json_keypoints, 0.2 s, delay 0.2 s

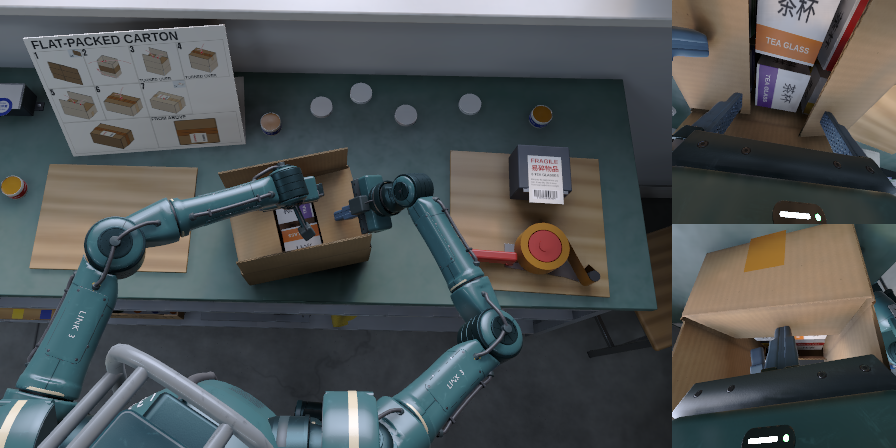R 507 -202 124, 1 64 -77, -96 -20 -18, 0. L 535 -90 141, 23 8 -97, -22 97 3, 110. Base. Camera 123 -193 1265, 30 0 -95, 1 -100 0
{"right": {"points": [504.8, -277.8, 216.5, 516.2, -199.5, 125.7, 496.9, -203.5, 122.0]}, "left": {"points": [506.8, -99.6, 257.1, 520.4, -26.7, 142.5, 549.5, -153.3, 139.1]}, "base": [0.0, 0.0, 0.000]}

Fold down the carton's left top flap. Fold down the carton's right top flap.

{"right": {"points": [504.4, -276.7, 212.3, 515.3, -198.5, 121.4, 496.0, -202.6, 117.8]}, "left": {"points": [508.4, -105.8, 232.2, 522.3, -34.1, 117.0, 551.4, -160.4, 114.9]}}
